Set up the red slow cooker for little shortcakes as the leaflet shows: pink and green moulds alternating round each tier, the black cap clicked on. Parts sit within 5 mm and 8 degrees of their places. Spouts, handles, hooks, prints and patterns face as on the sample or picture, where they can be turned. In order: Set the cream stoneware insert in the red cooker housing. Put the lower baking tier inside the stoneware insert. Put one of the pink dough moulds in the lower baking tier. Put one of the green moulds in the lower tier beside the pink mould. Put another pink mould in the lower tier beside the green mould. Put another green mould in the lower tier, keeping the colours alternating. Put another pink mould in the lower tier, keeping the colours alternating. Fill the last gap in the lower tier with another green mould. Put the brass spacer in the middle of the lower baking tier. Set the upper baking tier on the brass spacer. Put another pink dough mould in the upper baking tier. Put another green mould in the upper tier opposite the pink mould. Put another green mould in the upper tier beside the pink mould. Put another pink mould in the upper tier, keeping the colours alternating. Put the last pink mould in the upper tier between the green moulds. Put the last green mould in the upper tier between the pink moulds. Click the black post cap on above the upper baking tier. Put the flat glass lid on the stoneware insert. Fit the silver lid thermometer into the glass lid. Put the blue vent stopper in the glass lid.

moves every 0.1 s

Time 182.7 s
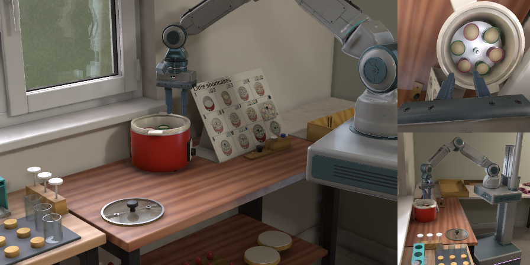C518 R483629694500600501408499540036e557527676

R538501491500522500500
R539505494500521500500
R539507497500521499500
R539511500499521499500
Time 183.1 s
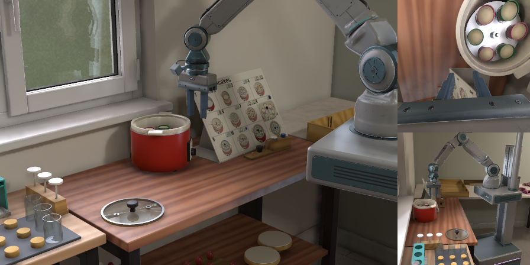C518 R498631691500600501424499565036e565517673

R537512501500521500500
R537514504500521500500
R536515506500521500500
R535517508500521500500
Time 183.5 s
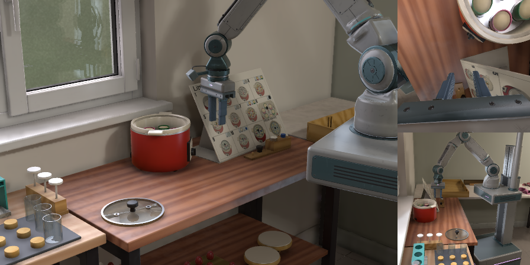C518 R513636692500600501446499584036e569513671

R533518509500521500500
R532518512500521500500
R531519515500521500500
R531520516500521500500
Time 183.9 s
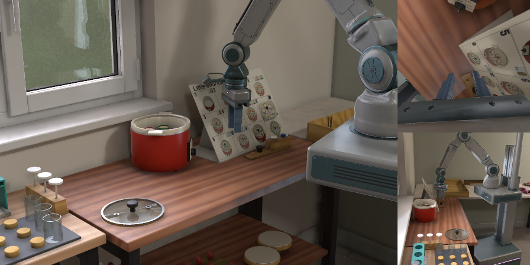C518 R526643696499600501473498596036e571513673

R530520517499521500500
R528520519500521500500
R527520520500521500500
R525519520500520500500
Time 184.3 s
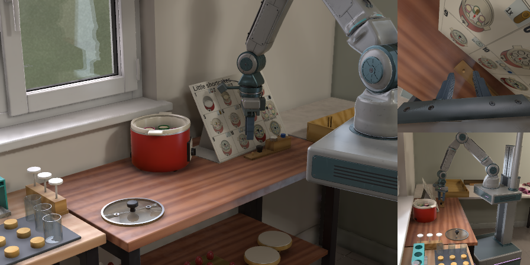C518 R538651703499600501502499600036e573516677

R523517520500519500500
R517512516500514500500
R510508509500509500500
R505503505
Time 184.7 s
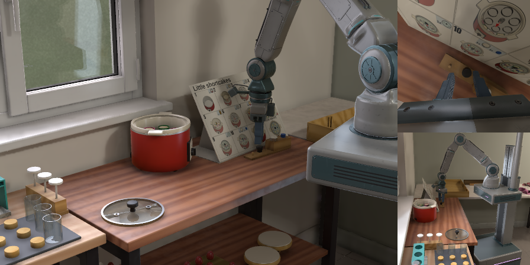C518 R545657709499600501522499597036e574520682

hold
R500500500500500500500
hold
hold
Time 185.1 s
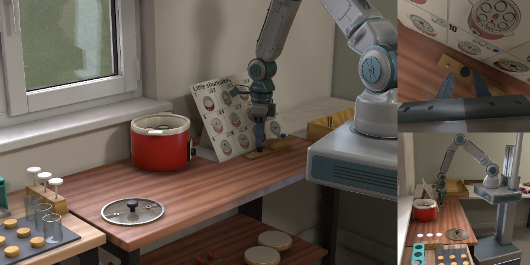C518 R545657710499600501524499597036e574520682

hold
R501508501
R501515502
R500519502
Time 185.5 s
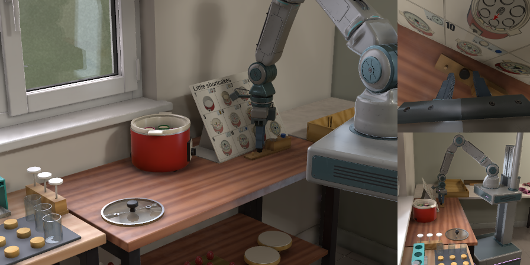C518 R546661710499600501524499597036e573522684

R499516502
R500510500
hold
R500500500
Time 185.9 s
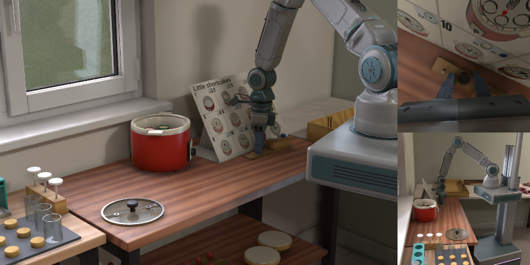C518 R546664710499600501523499597036e571526685

R500500500500500500482
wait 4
R500500500500500500495
hold
hold
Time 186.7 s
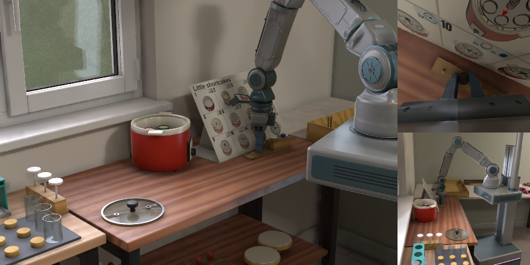C518 R546665710499600501524499597021e571526685

R500493500500500500490
R500484500
R498475499
R495471496
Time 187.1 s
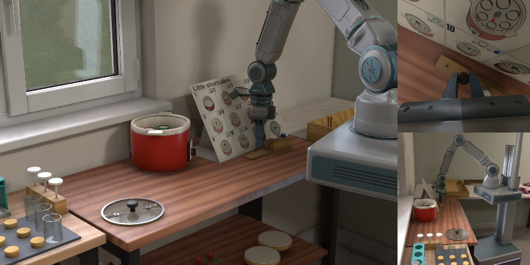C518 R545658710499600501524499597020e573522683

R485466488500499500500
R474462480500498499500
R463463474500497499500
R456467474
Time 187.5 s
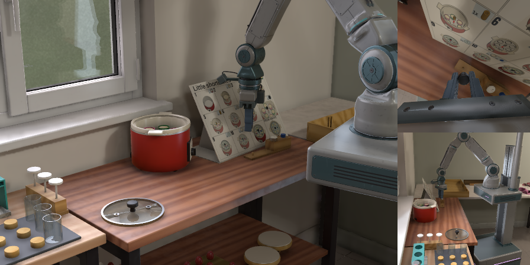C518 R534643702500600501521499598020e573513673

R453473476500498500500
R451476479500497500500
R448479482500497500500
R445479484500497500500
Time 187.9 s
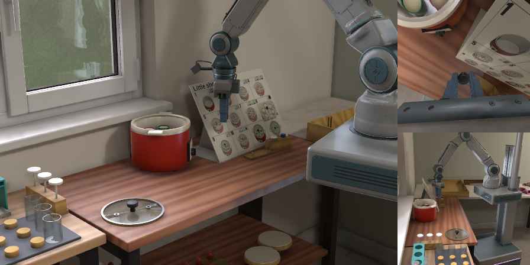C518 R514634695500600501518499598020e566511665

R443482487
R441486489500498500500
R440492492500497501500
R440498493500497501500
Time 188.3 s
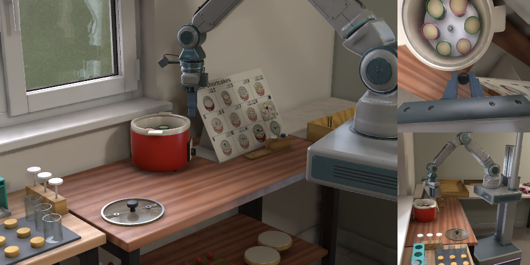C518 R490629691500600501514499599020e556516662

R444504494500498500500
R451509494500498500500
R464509495
R476507497500499501500
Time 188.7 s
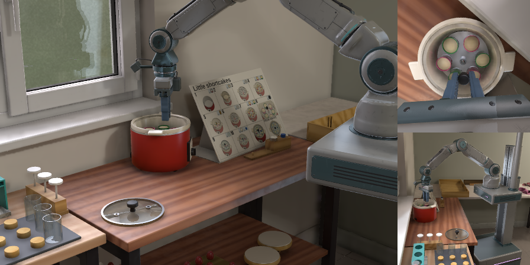C518 R472631689500600501512499599020e544529662

R486504499
R493503500
hold
R500499500
hold
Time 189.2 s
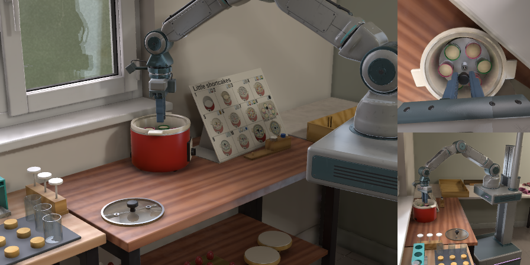C518 R469632689500600501511499599020e542532662

hold
R500500500
R500503500
R500508501
R500512501
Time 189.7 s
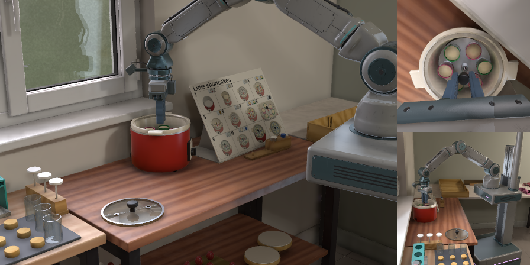C518 R469634689500600501511499599020e541533662

R500513501
R500512501
R500511501
R500511500
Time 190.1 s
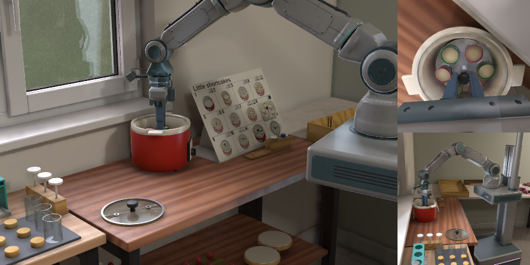C518 R469638689500600501511499599020e540536662

R500511500
R501512500
R502513499
R503517499
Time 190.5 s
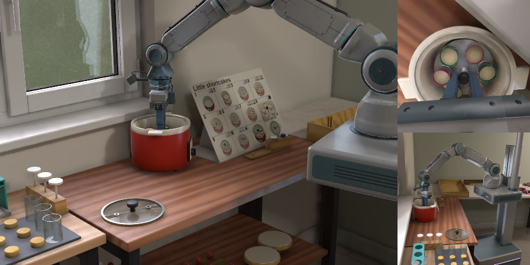C518 R469641689498600502511499599020e540537663

R503520499
R503521498
hold
hold
R502515499
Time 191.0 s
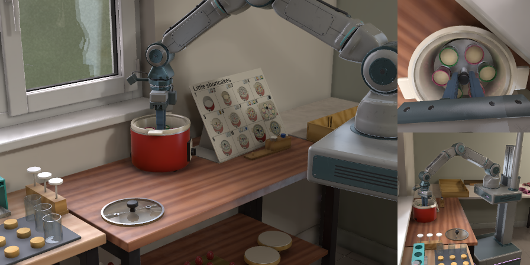C518 R469641689498600502511499599020e540537663

R501509499
R501504499
R500499500
R500498500
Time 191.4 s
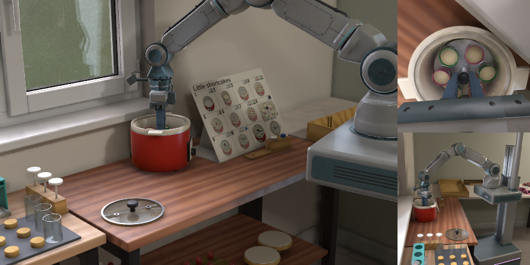C518 R469641689499600501511499599020e540537663

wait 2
R500500500
R500502500500500500510
hold
R501502500
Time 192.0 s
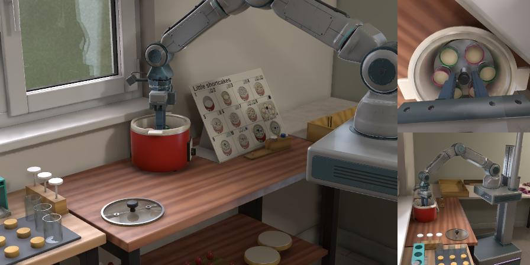C518 R469641689499600501511499599030e540537663

R501501501
hold
hold
hold
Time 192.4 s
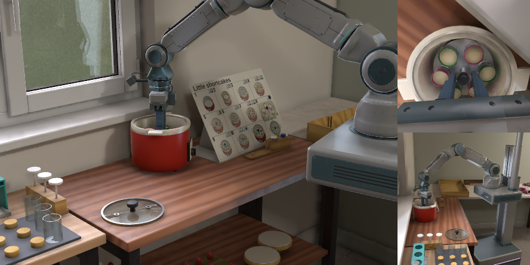C518 R469642690499600501511499599030e540537663

R500493500
R500486499
R499475495500501500500
R499470489500504500519e507483494
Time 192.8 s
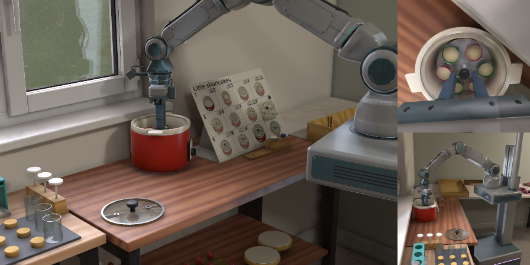C518 R469635689499600501512499599033e541534662

R496470475500508500500
R495476461500513500500
R492486449500516500500
R492496444500517499500
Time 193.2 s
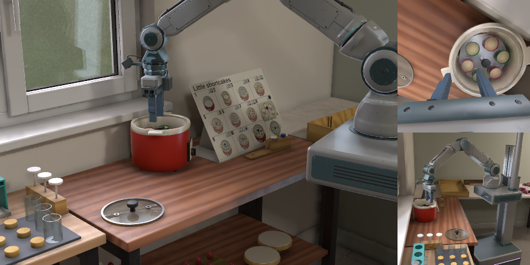C518 R466627673499600501530499595049e542527654

R493506444500518499500
R492512443500518500500
R493517445500518500500
R493520446500518500500
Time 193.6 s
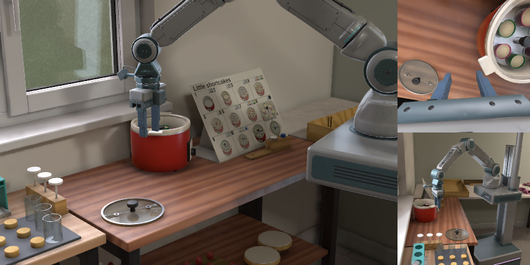C518 R463632650500600501553499585049e537526641

R493523448500518500500
R493524448500518500500
R493526449499518500500
R493527449500518500500
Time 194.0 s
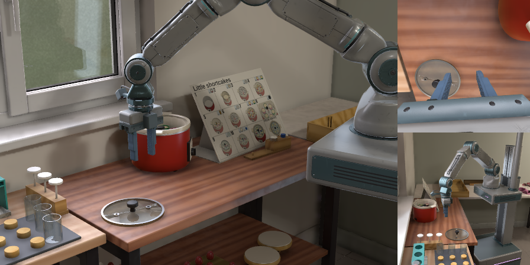C518 R459642630500600501572500569049e531531628

R493529450500518500500
R493529450500517501500
R493528453500516501500
R495524459500515500500
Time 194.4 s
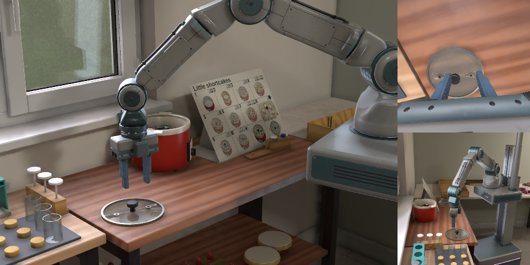C518 R456653610500600501586500551049e526540615

R496518470500511500500
R498511482500507500500
R499504493
hold
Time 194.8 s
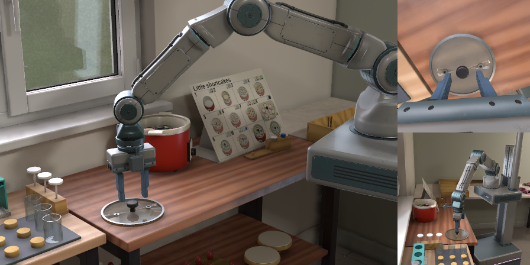C518 R455657603500600501590499543049e524545608

hold
hold
hold
R498507500
R497515499
